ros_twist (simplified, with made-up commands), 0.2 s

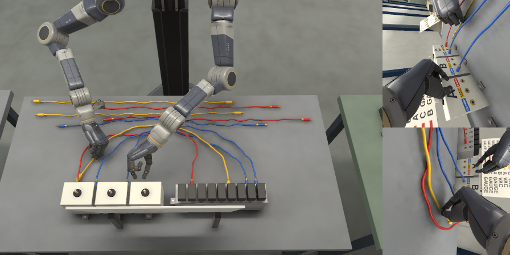R 560 -292 13, 56 -32 -76, 54 84 4, 0, tips 14 41 125, 16 53 126, 6 44 72, -10 40 63, -21 39 57. L 680 -95 113, 73 -3 -68, 0 100 -4, 7, tips 15 -31 124, 15 -63 126, 6 -44 74, -9 -40 66, -21 -39 59. Base. Camera 1076 81 1202, -47 1 -88, 1 100 0

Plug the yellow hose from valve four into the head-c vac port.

right_twist: {linear: {x: -0.126, y: 0.082, z: 0.062}, angular: {x: 0.00, y: -0.02, z: 0.23}}
right_gripper: {position: 0.000}
right_thumb: {thumb_x: 0.000, thumb_y: 0.000, thumb_z: 0.000}
right_index: {index_x: 0.000, index_y: 0.000, index_z: 0.000}
right_middle: {middle_x: 0.000, middle_y: 0.000, middle_z: -0.011}
right_ring: {ring_x: 0.000, ring_y: 0.000, ring_z: -0.011}
right_little: {little_x: 0.000, little_y: 0.005, little_z: -0.008}
left_twist: {linear: {x: 0.000, y: 0.000, z: 0.000}, angular: {x: 0.00, y: 0.00, z: 0.00}}
left_gripper: {position: 0.007}
left_thumb: {thumb_x: 0.000, thumb_y: 0.000, thumb_z: 0.000}
left_index: {index_x: 0.000, index_y: 0.000, index_z: 0.000}
left_middle: {middle_x: 0.000, middle_y: 0.000, middle_z: 0.000}
left_ring: {ring_x: 0.000, ring_y: 0.000, ring_z: 0.000}
left_little: {little_x: 0.000, little_y: 0.000, little_z: 0.000}
cmd_vel: {linear: {x: 0.000, y: 0.000}, angular: {z: 0.00}}
